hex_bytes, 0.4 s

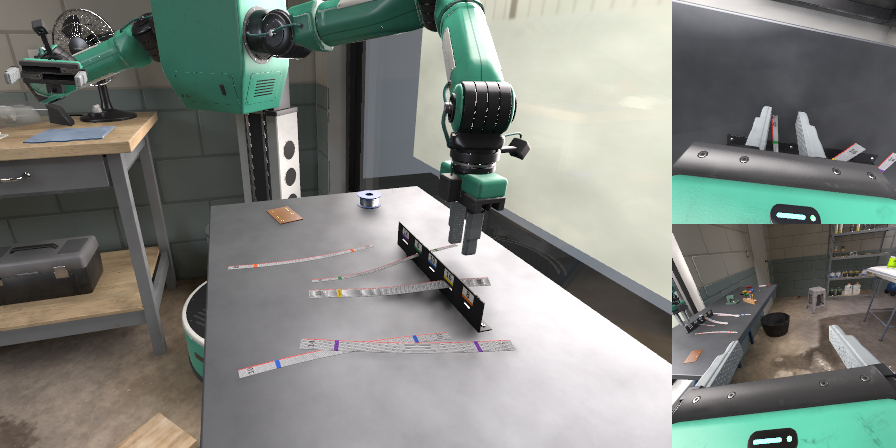R -613 63 895, 39 10 -92, -91 -9 -39, 110. L 202 290 579, 0 100 0, 26 0 -97, 31. Camera 1173, 0 41 91, 100 1 0

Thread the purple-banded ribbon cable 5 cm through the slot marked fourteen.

8008017FC80080080000057C92865F8047FD864C00
